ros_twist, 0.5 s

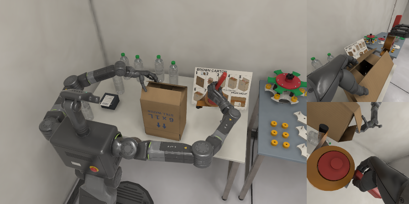R 528 -555 1230, 100 1 2, -1 98 21, 16, tips 15 31 124, 20 63 125, 5 61 125, -13 59 122, -28 59 109. L 509 -161 1177, -22 -55 -81, -87 49 -10, 87, tips 17 2 125, 21 -97 126, 4 -103 125, -12 -98 121, -27 -96 107. Base. Camera -546 -588 2228, 64 26 -73, 30 -95 -7

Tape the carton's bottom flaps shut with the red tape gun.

right_twist: {linear: {x: 0.000, y: 0.000, z: 0.000}, angular: {x: 0.00, y: 0.00, z: 0.00}}
right_gripper: {position: 0.001}
right_thumb: {thumb_x: 0.000, thumb_y: 0.000, thumb_z: 0.000}
right_index: {index_x: 0.000, index_y: 0.000, index_z: 0.000}
right_middle: {middle_x: 0.000, middle_y: 0.000, middle_z: 0.000}
right_ring: {ring_x: 0.000, ring_y: 0.000, ring_z: 0.000}
right_little: {little_x: 0.000, little_y: 0.000, little_z: 0.000}
left_twist: {linear: {x: 0.002, y: -0.001, z: -0.035}, angular: {x: -0.02, y: -0.03, z: 0.03}}
left_gripper: {position: 0.075}
left_thumb: {thumb_x: 0.000, thumb_y: -0.006, thumb_z: -0.001}
left_index: {index_x: -0.002, index_y: 0.006, index_z: 0.000}
left_middle: {middle_x: 0.000, middle_y: 0.005, middle_z: 0.000}
left_ring: {ring_x: 0.001, ring_y: 0.004, ring_z: 0.000}
left_little: {little_x: 0.000, little_y: 0.006, little_z: 0.003}
cmd_vel: {linear: {x: 0.000, y: 0.000}, angular: {z: 0.000}}
